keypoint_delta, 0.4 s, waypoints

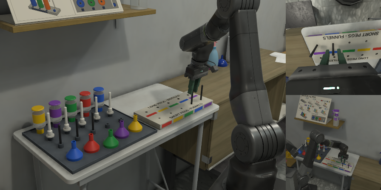R 238 547 1357, -10 99 10, -72 0 -70, 26. Base. Camera 641, 1 39 92, 100 -2 0

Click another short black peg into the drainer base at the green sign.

R478412471 B500500500
